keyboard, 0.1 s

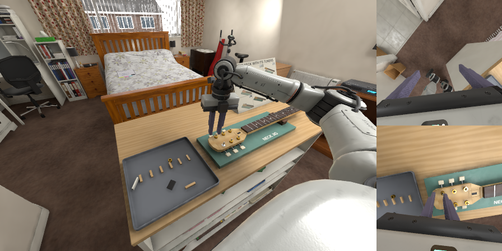R 115 372 430, 0 100 0, 99 0 15, 26. L -470 263 51, 0 100 0, 17 0 99, 128. Base. Camera 465, 0 62 78, 100 0 0

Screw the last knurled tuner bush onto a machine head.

R> a13 s6 q11
